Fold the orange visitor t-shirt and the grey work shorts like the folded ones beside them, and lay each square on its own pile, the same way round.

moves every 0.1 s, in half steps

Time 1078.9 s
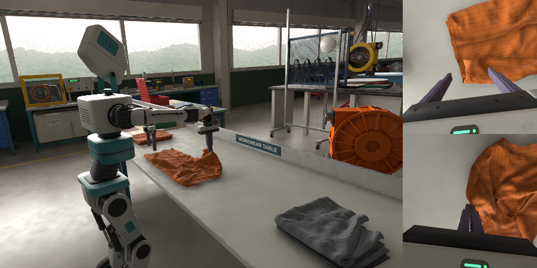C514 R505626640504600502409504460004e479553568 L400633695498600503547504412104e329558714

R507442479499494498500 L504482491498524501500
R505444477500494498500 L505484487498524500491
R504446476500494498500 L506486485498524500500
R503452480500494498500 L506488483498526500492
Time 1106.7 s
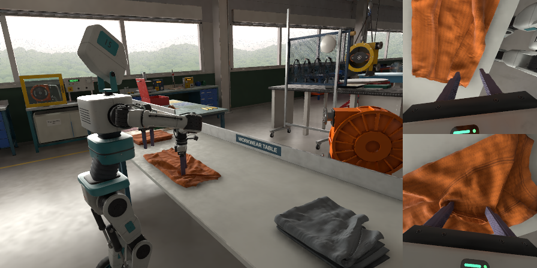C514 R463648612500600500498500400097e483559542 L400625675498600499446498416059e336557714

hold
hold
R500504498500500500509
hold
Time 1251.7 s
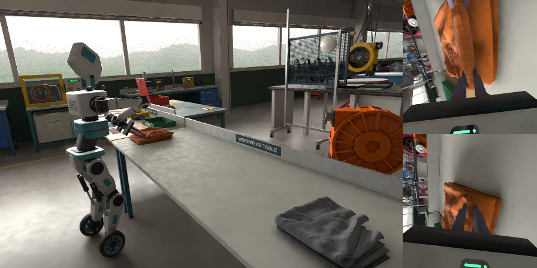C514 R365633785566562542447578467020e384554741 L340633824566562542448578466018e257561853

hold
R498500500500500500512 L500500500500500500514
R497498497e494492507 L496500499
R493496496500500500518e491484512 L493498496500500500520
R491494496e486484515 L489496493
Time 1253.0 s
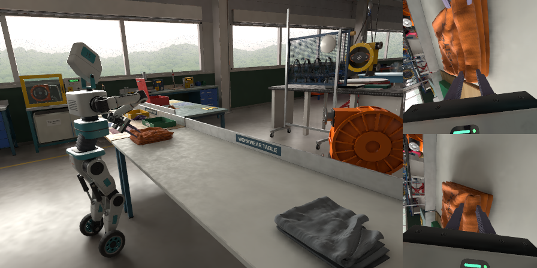C514 R357627780562568539443573464038e380544746 L332627819562568539442573463038e255556854

R497474495488500518500 L496472499489500520500
R502472499487502522500 L502470500487500522500
R502472500486500523500 L502472500487500522500
R501470502487500522500 L500472500486500523500
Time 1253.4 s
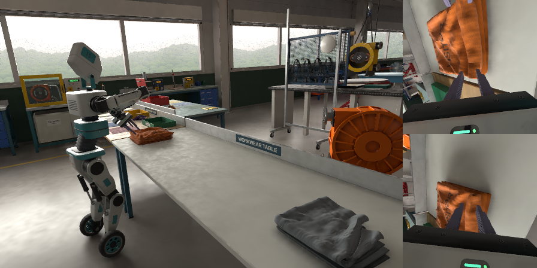C514 R356621779550580532432560457038e387535736 L332621819550580532432560457038e254545854

R503474503487500522497 L502474500486500523497
R503478503486500523500 L503478503485500521500
R505480503487500522493 L505482503485500521500
R509484506485500521500 L509484506486500523500
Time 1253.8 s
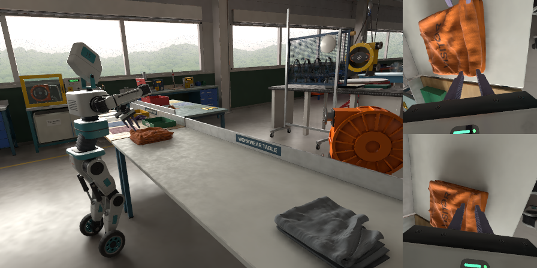C514 R357616780536590523424543452031e392531725 L332616820536591523424543451037e254538854

R516488510484500523496 L514488509486500523490
R525490516486500523500 L523488516486498523500
R530490519487500522496 L530490519487498522496
R534492520489500520500 L532492520487500520500e538492488
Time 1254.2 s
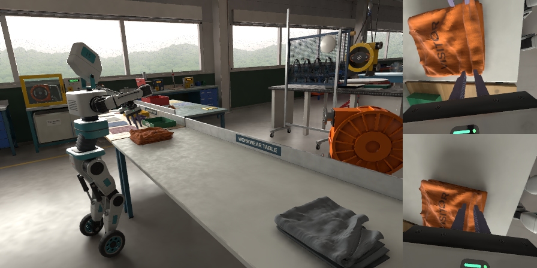C514 R362613783520597512418523448023e396532718 L337613823519597513418523447023e261535852

R534494520490500518500 L532494520488500518500
R528496519491500514500 L528496519491500514500
R523496516493500511497 L523498516493500511497
R514498509496500507500 L516500512496500507500
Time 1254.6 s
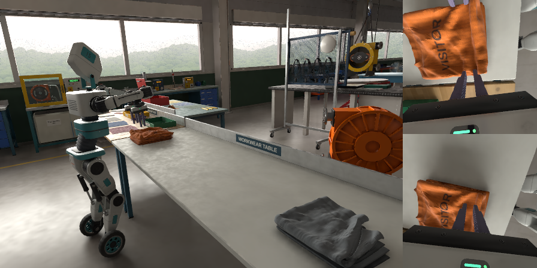C514 R368612787508600505416509447020e396535717 L343612827507600505416509446020e268535849

R509500504497500503500 L509500506497500503500
L504500501
hold
R500500500
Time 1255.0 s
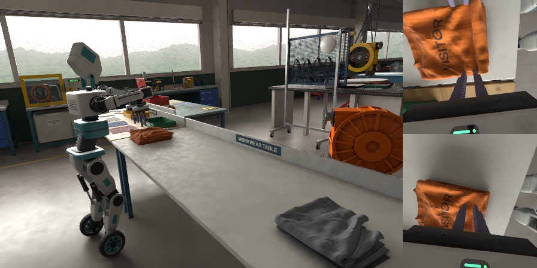C514 R369612788506600504416507447020e396535718 L345612827506600504416507446020e270536849

hold
R501502502500500502500 L501502502
R505508503497500503500 L505506503499500504500
R509516504496500507497 L510516502496500507497
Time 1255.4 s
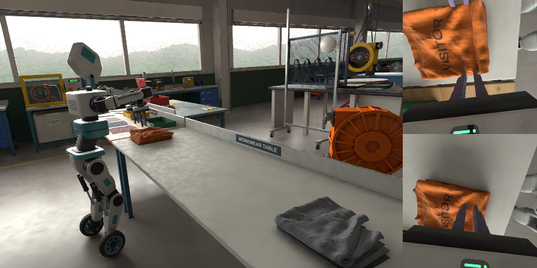C514 R370613788505600503416506447020e396536718 L345613828505600503416506446020e271536848

R517528508493500511500 L518528502493500511500
R522536511491498514500 L522536503491500514500
R520542511490498518500 L521540505490500518500
R515544508490500516497 L516542502490500516496
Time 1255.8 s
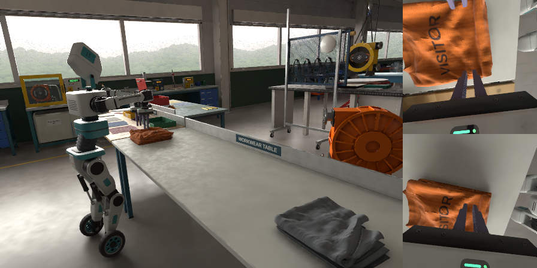C514 R374620790494600496416493446017e396542721 L349620828494600496416493446017e280542844

R509544504491500512500 L510544500491500512500
R503544503494500509500 L504544501494500509500
R501544502499500506500 L500544500e514520491
R500540500 L500542500e509514496
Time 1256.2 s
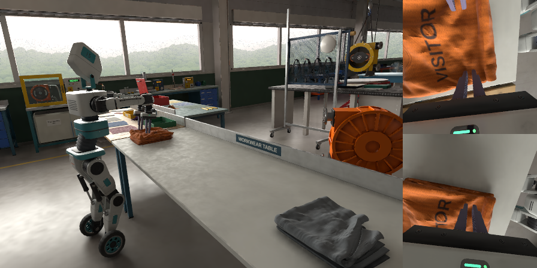C514 R375630791486599491417484447014e395549724 L351630828486599491417484447013e286548841

R500530498 L500530502
R500518500 L500518500
L500508500
R500502500
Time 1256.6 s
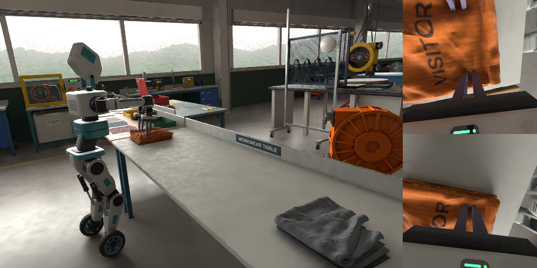C514 R375634791486599492417484447014e395551724 L351634828487599492417484447013e287550841

hold
hold
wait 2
R500500500498500500500 L500502500
R500502500 L500504498
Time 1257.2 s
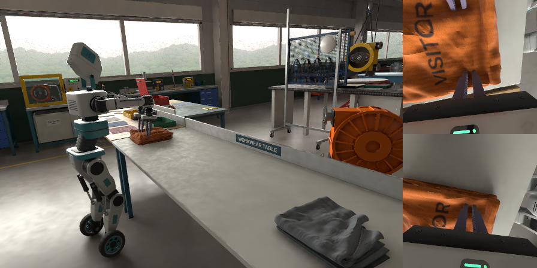C514 R375635791486599491417484447014e395551724 L351635828487599492417484447013e287550841

L499506498
R500504500 L498508500
L500508500
R500502500 L500506500
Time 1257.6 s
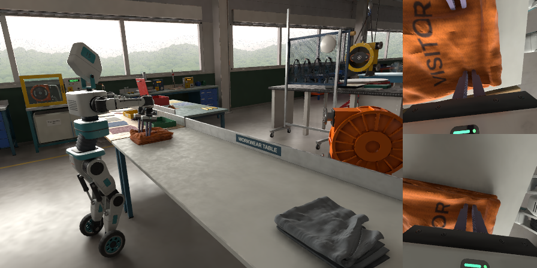C514 R375635791487599491417484447014e395552725 L351636828487599492417484447013e287551841

R500504500 L498506500
L498508500
R498506500 L498508500500500502500
R498506500 L499506498
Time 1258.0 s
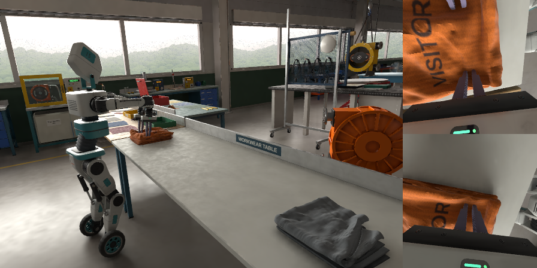C514 R375636791487599491417484447014e395552725 L350637828486599492417484447013e287552840

L499508498
R500502500
hold
R500504500
hold
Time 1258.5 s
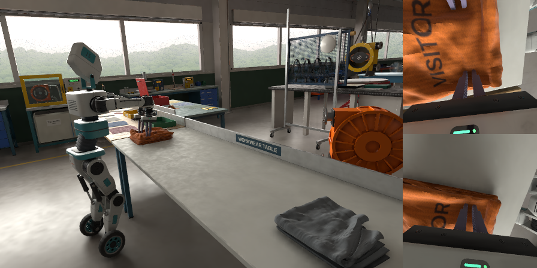C514 R375636791487599491417484447014e395552725 L350637828486599492417484447013e287552840

R500502500500500500505 L499506498498500500505
R498502500500500502500 L497506497498500501500
R497502497497500503510 L495506497497500503510
R495502497 L493506494497500505500
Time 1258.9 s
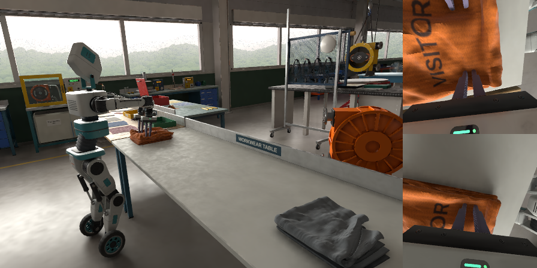C514 R374637791485598490417482447023e395553725 L350637828486599491417483447020e287552840

R497502497498500501507 L493506494497500503510
R495502497497500503500 L495506497497500503500
R495502497499500504507 L495506497497500503508
R495502497 L493506494
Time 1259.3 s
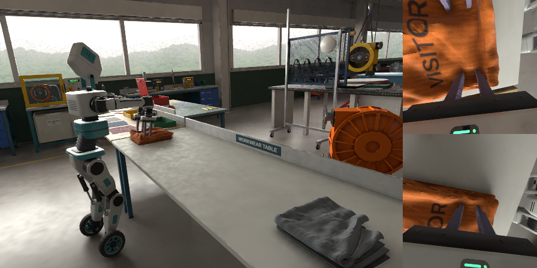C514 R373636790484598489417481447037e395553725 L349636827484598490418481447036e287552840

R495502497498500501508 L495508497500502502509
R493502494498500500500 L493508496500502500500
R495504495503500497508 L493508496501500496509
R493504494503500495500 L491506494501500496500
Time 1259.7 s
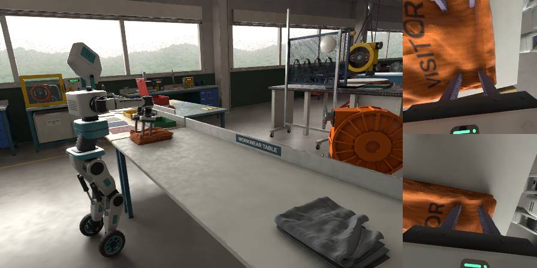C514 R372636789484598489417481447051e395552724 L347636826484598490417481447051e285552842

R493504494503500495509 L493508496503500497509
R491504494 L491506494503500497500
R493502494501500496508 L493506496501500496510
R493504494501500496500 L491506494500500498500
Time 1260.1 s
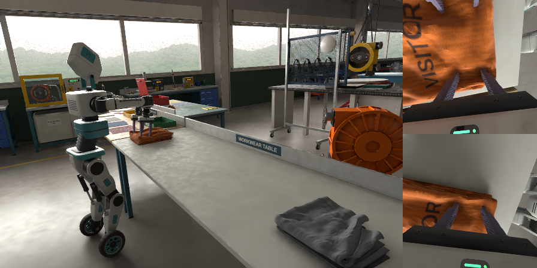C514 R370636788489599492417486446069e396551723 L345636825488599493416487447069e282551844

R493504496502500499508 L491506496500500498509
R491502494502500499500 L491506494500500498500
R493502494500500498508 L493506496500500498508
R493504494500500498500 L491506496500500500500
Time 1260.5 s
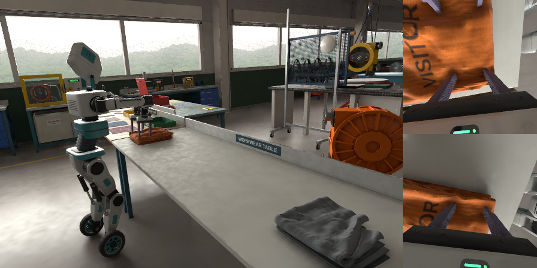C514 R368636787491599494416489446084e396551721 L344636824491599495416490446084e280550845

R493504496500500498507 L491506496500500500508
R493502494 L489506493500500500500
R493502496500500500507 L491508496500500500507
R493504494500500500500 L491506496500500500500
